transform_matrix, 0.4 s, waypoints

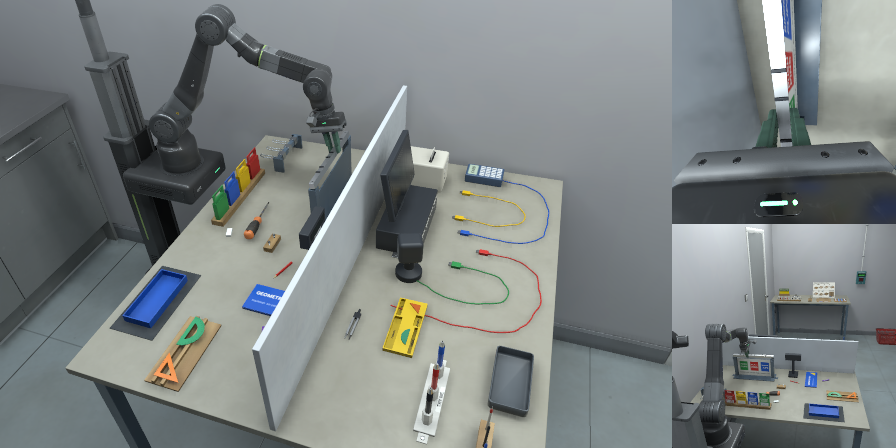R 689 14 208, 22 -2 -98, -97 -3 -22, 15. Base. Camera 1281 -1401 1162, -30 71 -64, 93 36 -4
matrix: 0.027 -0.975 0.221 0.689 -0.999 -0.032 -0.019 0.014 0.026 -0.221 -0.975 0.208; gripper: 0.015
base: 0.000 0.000 0.000

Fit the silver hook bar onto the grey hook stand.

matrix: 0.028 -0.975 0.221 0.689 -1.000 -0.028 0.001 0.016 0.005 -0.221 -0.975 0.206; gripper: 0.000
base: 0.000 0.001 0.000
